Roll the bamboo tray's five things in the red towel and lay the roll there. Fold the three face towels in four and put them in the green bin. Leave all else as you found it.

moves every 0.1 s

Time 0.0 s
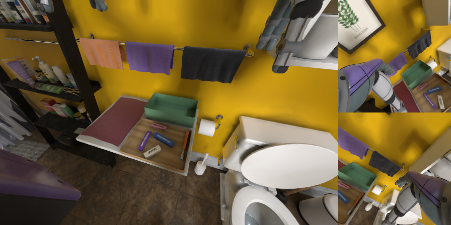C544 R542514298500600500538500592096t515488623i521606624m504606625r487607622e596487241 L455499327500600500462500408096t515512623i521394624m504394625r487393622e393490267 E523544

hold
B500501500
B500503500
B500506501
B500510502
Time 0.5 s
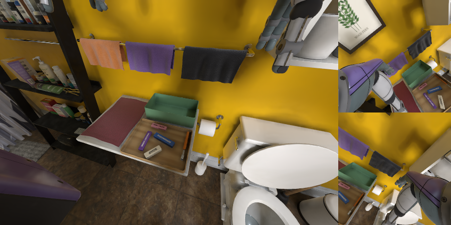C544 R541514299500600500538500592096t515488623i521606624m504606625r487607622e595487241 L454499327500600500462500408096t515512623i521394624m504394625r487393622e392490267 E523544

B500514502
B500517502
B500519502
B500522503
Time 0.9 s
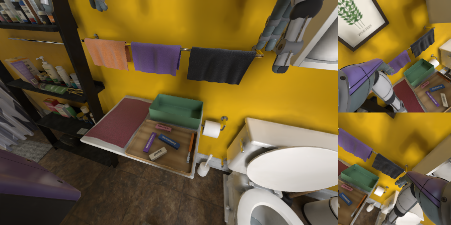C543 R540512301500600500540500592096t515488623i521606624m504606625r487607622e593486243 L453498331500600500461500408096t515512623i521394624m504394625r487393622e390489272 E523544

B500525504
B500528504
B500530504
B500532504
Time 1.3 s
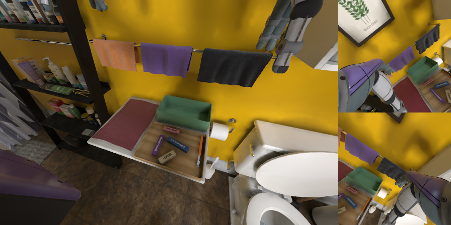C543 R539514301500600500539500592096t515488623i521606624m504606625r487607622e593487243 L452500330500600500461500408096t515512623i521394624m504394625r487393622e390490271 E523544

B500534505
B500536505
B500538505
B500539505
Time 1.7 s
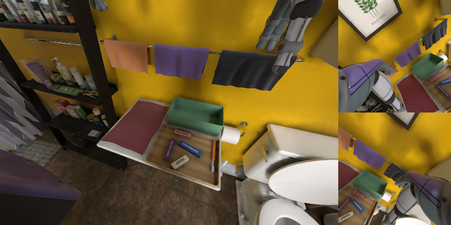C543 R546515303500600500538500592096t515488623i521606624m504606625r487607622e598489246 L459501331500600500462500408096t515512623i521394624m504394625r487393622e394491272 E523544

B500540505
B500539505
B500541506
B500541506
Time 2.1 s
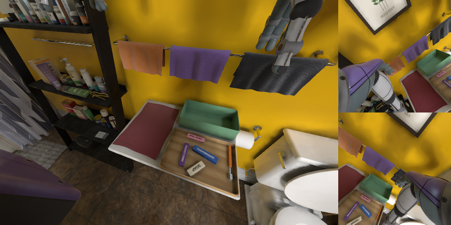C544 R540515300500600500540500592096t515488623i521606624m504606625r487607622e593489242 L453501330500600500461500408096t515512623i521394624m504394625r487393622e390491271 E523544

B500541506
B500540505
B500538505
B500537505
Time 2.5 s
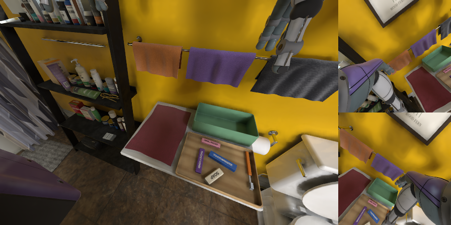C543 R545512302500600500539500592096t515488623i521606624m504606625r487607622e599485244 L458498332500600500461500408096t515512623i521394624m504394625r487393622e396488273 E523544

B500536505
B500535505
B500534505
B500532504
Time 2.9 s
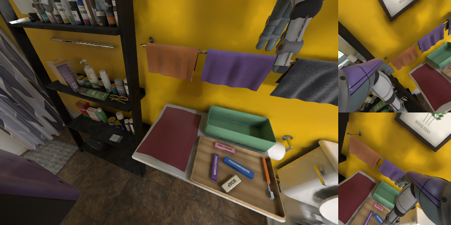C543 R544514298500600500540500592096t515488623i521606624m504606625r487607622e595487241 L457499329500600500460500408096t515512623i521394624m504394625r487393622e393490271 E523544

B500529504
B500526504
B500524503
B500521503
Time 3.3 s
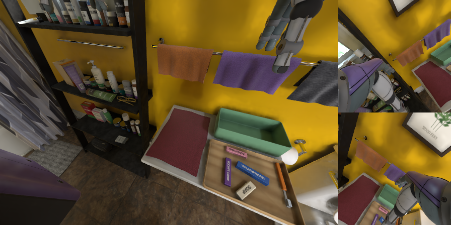C544 R541515302500600500538500592096t515488623i521606624m504606625r487607622e595488245 L454501331500600500462500408096t515512623i521394624m504394625r487393622e392491271 E523544

B500518502
B500515502
B500512501
B500509501
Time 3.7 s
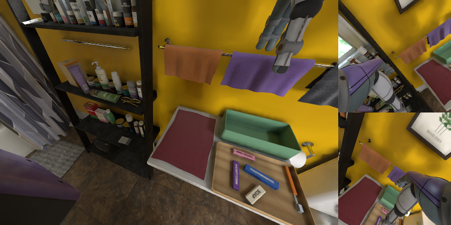C544 R539512300500600500538500592096t515488623i521606624m504606625r487607622e593485242 L452498328500600500462500408096t515512623i521394624m504394625r487393622e390488269 E523544

B500505501
hold
hold
hold
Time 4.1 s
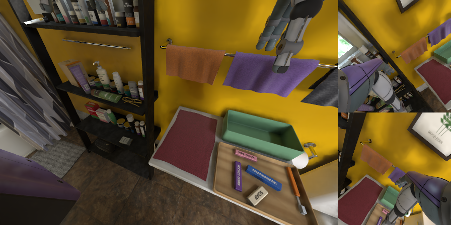C543 R544511302500600500539500592096t515488623i521606624m504606625r487607622e598485244 L457497331500600500461500408096t515512623i521394624m504394625r487393622e395488272 E523544

hold
hold
E497500
E482502
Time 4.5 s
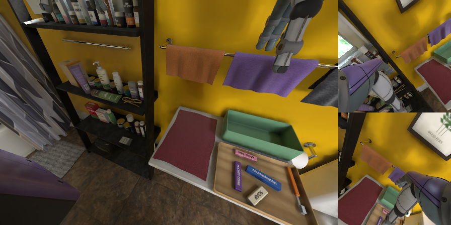C543 R544511302500600500539500592096t515488623i521606624m504606625r487607622e598485244 L457497331500600500461500408096t515512623i521394624m504394625r487393622e394488272 E523544

E460503
E445505
E449504
hold
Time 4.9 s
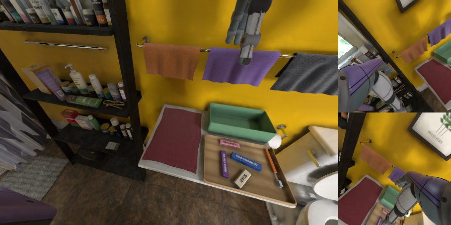C545 R531513305500600500525500597096t515488623i521606624m504606625r487607622e593487256 L441499321500600500475500403096t515512623i521394624m504394625r487393622e388490253 E514544

hold
hold
hold
hold
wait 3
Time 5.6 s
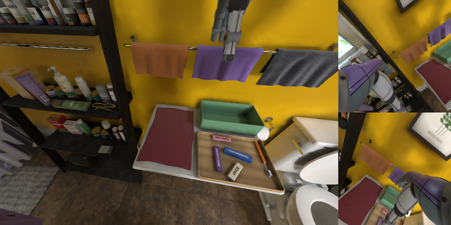C545 R523514306500600500516500599096t515488623i521606624m504606625r487607622e589487263 L432499314500600500484500401096t515512623i521394624m504394625r487393622e385490242 E509545

R497502499499500502500
R493506499497500506500
R487510497495500511500
R482513495493500516500e506511504
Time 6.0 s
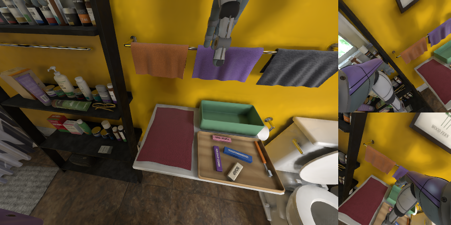C545 R519516301489599495517507598096t515488623i521606624m504606625r487607622e590489260 L432499311500600500483500401096t515512623i521394624m504394625r487393622e385489239 E509545

R477514493490501520500e507513504
R473514490486503525500e509517505
R469513487483504529500e510521506
R466509484479506534500e511526507
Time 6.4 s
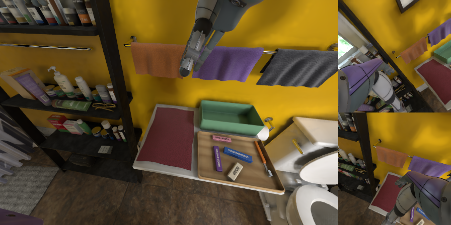C545 R505522300453585476513533594096t515488623i521606624m504606625r487607622e593496266 L432499314500600500484500401096t515512623i521394624m504394625r487393622e385490242 E509545

R465503482474509537500e512529506
R466495481469511539500e513531504
R469487483463513540500
R474478488457516542500
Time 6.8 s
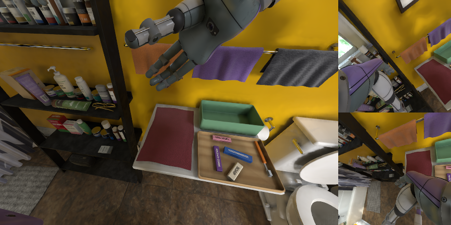C545 R491518292417539461499570571096t515488623i521606624m504606625r487607622e597508268 L432499314500600500484500401096t515512623i521394624m504394625r487393622e385490242 E509545

R483471496452518541500
R493467505446518541500
R504466517441519542500
R516472530437518541500
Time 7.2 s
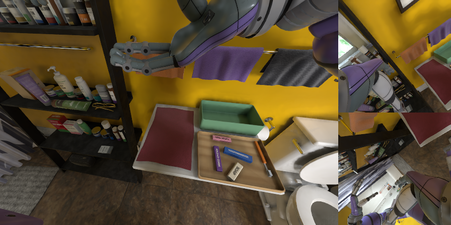C545 R487499297412453496453588502096t515488623i521606624m504606625r487607622e603525267 L432499314500600500484500401096t515512623i521394624m504394625r487393622e385490242 E509545

R527481541434517541500
R536494550432516540500
R545510556429516541500
R551530557428516542500
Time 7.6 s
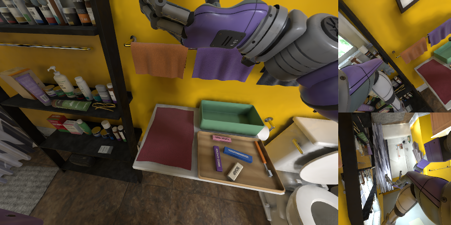C545 R505499321454446571412521458096t515488623i521606624m504606625r487607622e608540261 L432499314500600500484500401096t515512623i521394624m504394625r487393622e385490242 E509545

R553548551432516541500
R555565545432517542500e507532475
R553576534436519541500e508526474
R550580520442522538500
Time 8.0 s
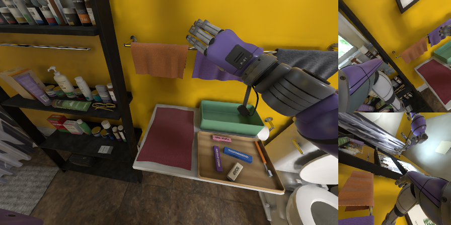C545 R529529339490518598419442502096t515488623i521606624m504606625r487607622e612552250 L432499314500600500484500401096t515512623i521394624m504394625r487393622e385490242 E509545

R547582508448524533500
R544577497454524528500
R542574488458526524500
R538566481464526519500
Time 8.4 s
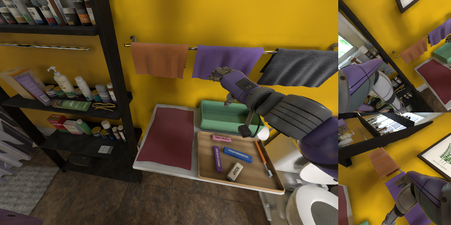C545 R545559337501568573452436560096t515488623i521606624m504606625r487607622e614558241 L432499314500600500484500401096t515512623i521394624m504394625r487393622e385490242 E509545

R533560476468525516500
R530553472471524513500
R526546470474522511500
R522539469477520508500
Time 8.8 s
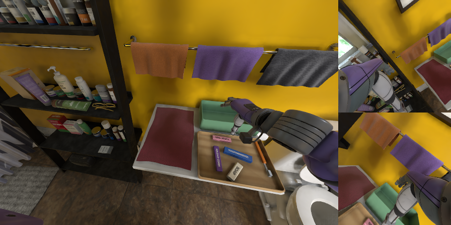C545 R559586322502594533494467594096t515488623i521606624m504606625r487607622e615560234 L432499314500600500484500401096t515512623i521394624m504394625r487393622e385490242 E509545

R518532472481517505500e500504491
R515525475484515504500e500504493
R512519479488512503500e499503495
R508513484491508501500
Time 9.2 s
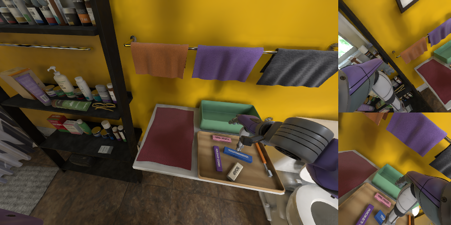C545 R565596312501599513515487598096t515488623i521606624m504606625r487607622e616561230 L432499314500600500484500401096t515512623i521394624m504394625r487393622e385490242 E509545

R505508490494505500500
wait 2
R500500500
hold
Rm500499500r500499500
